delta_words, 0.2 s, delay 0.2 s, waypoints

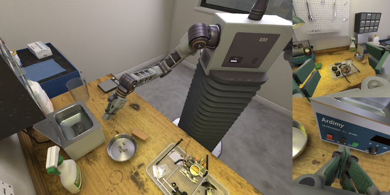R -198 637 504, -51 75 -42, -64 0 77, 0. L 606 267 356, -91 15 -38, -41 -26 87, 112. Camera 722, 2 69 72, 100 -3 0

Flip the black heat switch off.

R left 5 down 34 near 5 tipaway 0 L right 0 tipaway 0
